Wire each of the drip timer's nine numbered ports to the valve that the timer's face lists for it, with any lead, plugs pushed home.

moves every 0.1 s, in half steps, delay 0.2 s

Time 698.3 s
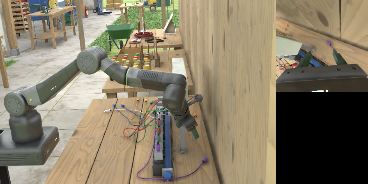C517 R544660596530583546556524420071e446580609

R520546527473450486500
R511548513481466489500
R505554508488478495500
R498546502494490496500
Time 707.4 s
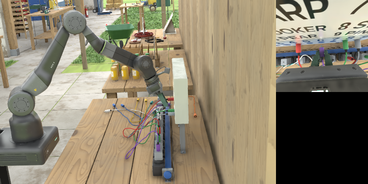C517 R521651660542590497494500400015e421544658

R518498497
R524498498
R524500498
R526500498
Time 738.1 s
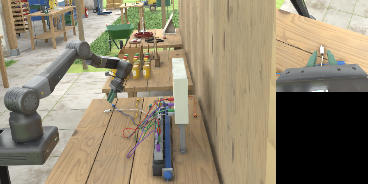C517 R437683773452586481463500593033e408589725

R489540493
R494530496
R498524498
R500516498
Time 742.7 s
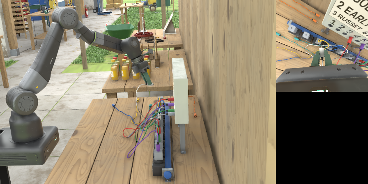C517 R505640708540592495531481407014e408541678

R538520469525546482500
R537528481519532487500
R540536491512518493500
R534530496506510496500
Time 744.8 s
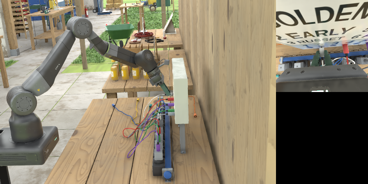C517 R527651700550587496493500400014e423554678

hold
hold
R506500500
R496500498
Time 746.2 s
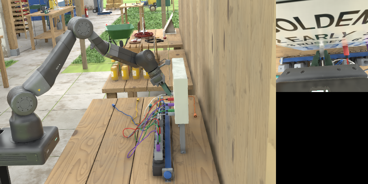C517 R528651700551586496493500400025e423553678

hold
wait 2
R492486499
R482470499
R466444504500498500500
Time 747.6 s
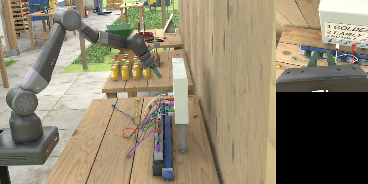C517 R515630723550585514526501403028e409543680

R471542610502450498505
R470546612504452498500
R471550606504452498500
R472560596502450498500
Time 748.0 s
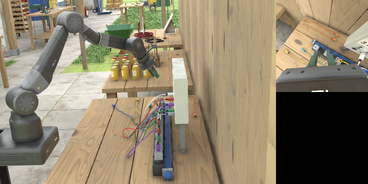C517 R510639746543584532559501419028e412550688

R474572588502450498500
R475584580504450498500
R477588572504452498500
R480578557502454498500
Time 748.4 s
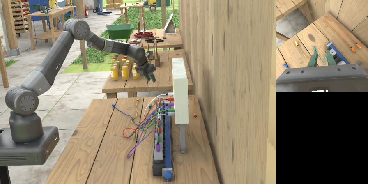C517 R505653767529583547584501446033e418562698

R483564543502458498500
R490560523502470498500
R495558508502482498500
R496546500502490500500
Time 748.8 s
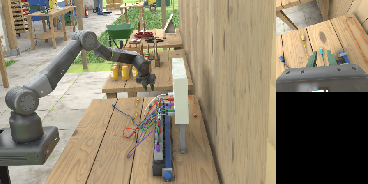C517 R501670779514582555597500476033e424576704

R498530498
R498514498
R498504498
hold
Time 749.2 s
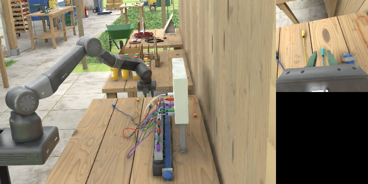C517 R501679780510582557598500482033e427581705

hold
R500504500
R500516504
R501534510
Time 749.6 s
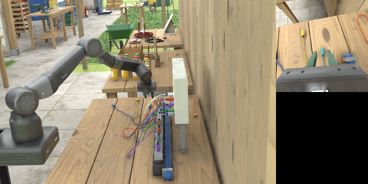C517 R501680780510582557598500482033e427582705

R501548514
R501548512
R500538506
R498528502
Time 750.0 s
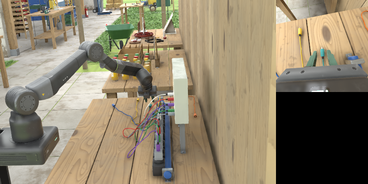C517 R501690783510582557598500482033e429590708

R498522500
R498514498
R498508498
hold
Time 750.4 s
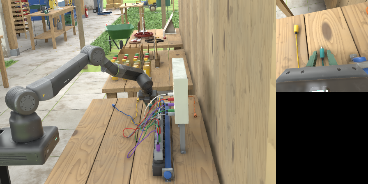C517 R501695783510582557598500482033e430594709

hold
R498496498500500500467
hold
hold
hold
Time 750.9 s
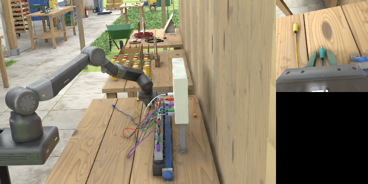C517 R501696783510582557598500482033e430594709

hold
hold
hold
hold
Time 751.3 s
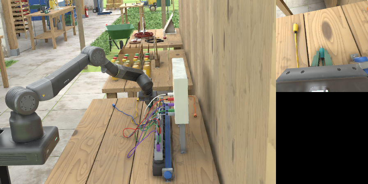C517 R501696783510582557598500482014e430594709

R500490498
R500478498
R498450498
R498426498498498498500
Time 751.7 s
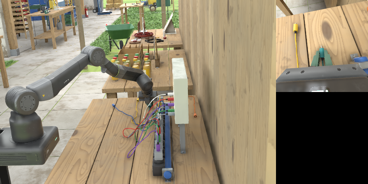C517 R502695783510582557598500482014e430593709

R498408494492494495500
R499404488483488491500
R502406474469478484500
R507410459454468475500
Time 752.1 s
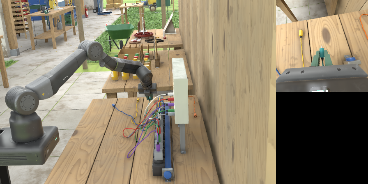C517 R502678783511584553599497485014e426582707

R511410449444462470500
R514412439440458466500
R519420425438458466500
R522428414436458466500
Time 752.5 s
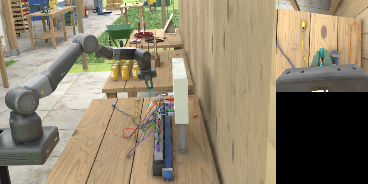C517 R504659774518595525596478515014e420575708

R526440406436456466500
R525450402435456464500
R526472410435456464500
R523496422436456466500
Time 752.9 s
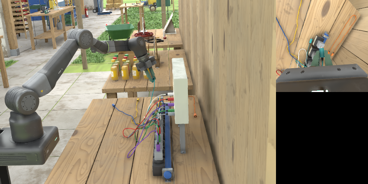C517 R509645755540591490578472556014e414567706

R523528430440460468500
R520554437448464471500
R513566455462472478500
R504564478477482488500
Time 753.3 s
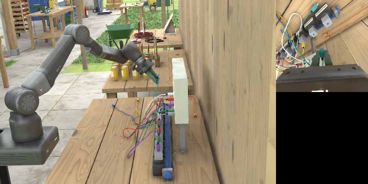C517 R515646739566568469551489585014e415565704

R499550492490492495500
R498532496496498498500
R500514498
hold
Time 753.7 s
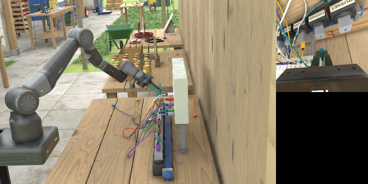C517 R516659735575557467540500591014e418571706

R498498498
hold
hold
R498502498500500498500
R498506498
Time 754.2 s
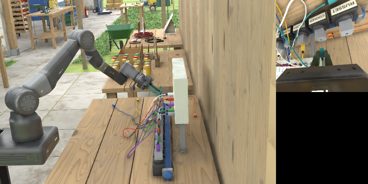C517 R516660735575557467541500591014e418571706

R496514498500500496500
R496518498
R498520498
R498518498500500498500
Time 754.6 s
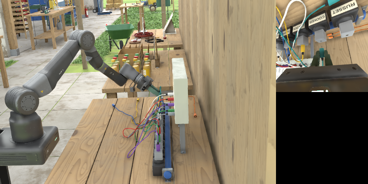C517 R516663735576556467540499591014e419573707

R498516498
R498516498
R498518498
R498524498
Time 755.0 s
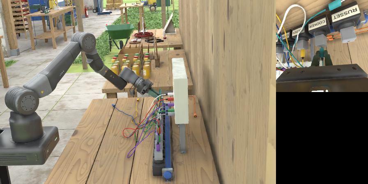C517 R516667735577555467541499591014e420576708

R498526498
R498524498
hold
hold
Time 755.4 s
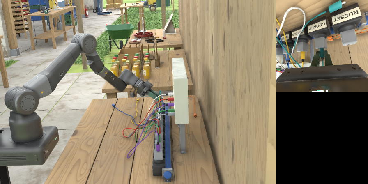C517 R516669735578553466541499591014e421577709

R498508498
R498496496
R498494496
hold
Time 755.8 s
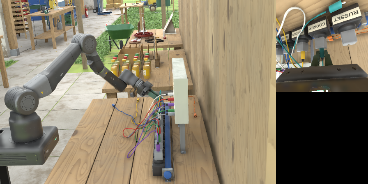C517 R516669735577554466541499591014e420577708

hold
R496494498500500500514
hold
hold
hold
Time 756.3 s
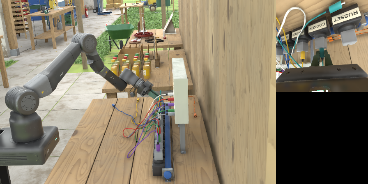C517 R516669735576555467540499592014e420576708

hold
hold
hold
hold
R488490503
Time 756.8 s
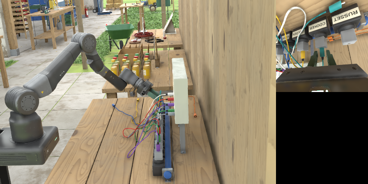C517 R516668735577555467540499591028e420576708

R475480510
R455468519502498502500
R442468530502494506500
R453498545503484520500
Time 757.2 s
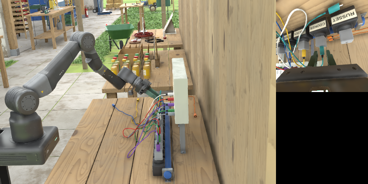C517 R511665737576556467540499592028e416572709

R474540560506476534540
R491568569509468543540
R497578570511464547540
R504572552511470539540
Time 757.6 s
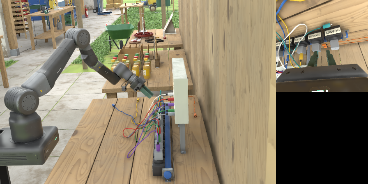C517 R504671749566573482524502597028e413572711

R510560527508478528531
R511544507505488516500
R512530499
R506514498
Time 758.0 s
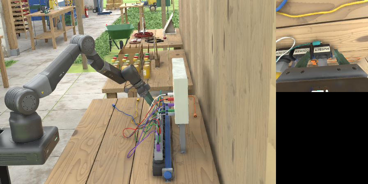C517 R506685757550586497507500600080e418580713

hold
hold
hold
R502504498
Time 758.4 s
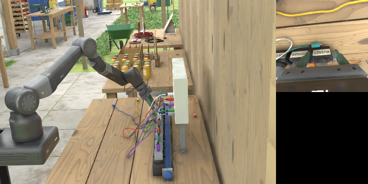C517 R507687757550587497507500600080e419582713

R506510498
R510516497
R510516499
R506516498
R500516498
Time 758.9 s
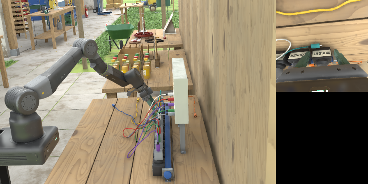C517 R509690757550587497507500600080e421586714

R498520498
R498518498
R498512498
R496506498
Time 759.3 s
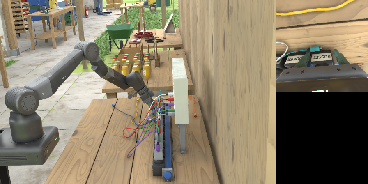C517 R509694757550587497507500600080e422589714

R486502501
R474498500500500500500
R464498500
R458498501
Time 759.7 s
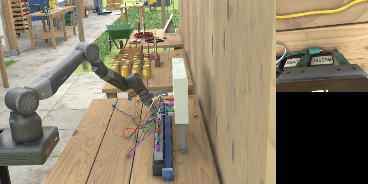C517 R508696757550587497507500600080e421588715

R456498503
R458500501
R460498501
R462498501
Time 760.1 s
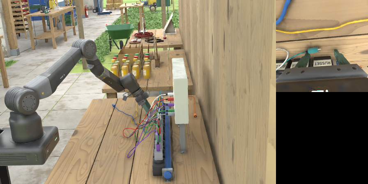C517 R499696758550586497506500600080e417584716

R476498500
R490494499
R498478500
R504458500
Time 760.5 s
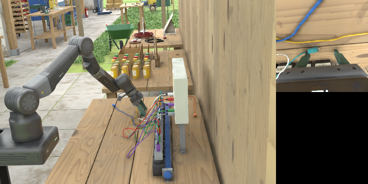C517 R493696758550587497507500600080e415581716

R508442497
R508436495
R506448498
R504468498
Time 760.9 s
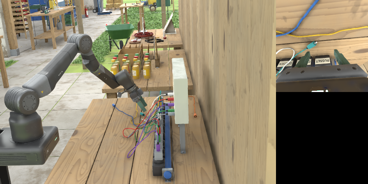C517 R495686758550587497507500600080e413575714

hold
R500494498
hold
hold
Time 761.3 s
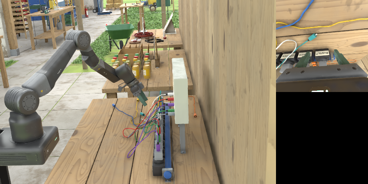C517 R495681758550587497507500600080e412573713

R498496498502502502460
R496496494504506506460
R495492486511518515460
R495486480518530525500
R490480475524542534469
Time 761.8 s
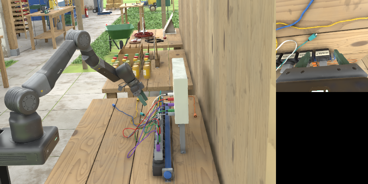C517 R495681757547588497510498599075e413572712

R486478473529550542500
R488476471531554546500
R488474473531554548500
R488474475533554548500
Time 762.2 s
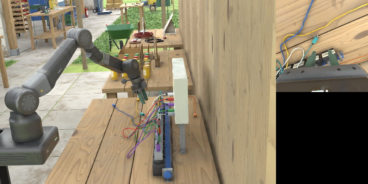C517 R493677752521598504544487589040e418569705

R490474477533552548500
R491480483529550544500
R493492488525544538500
R494520494518532527500
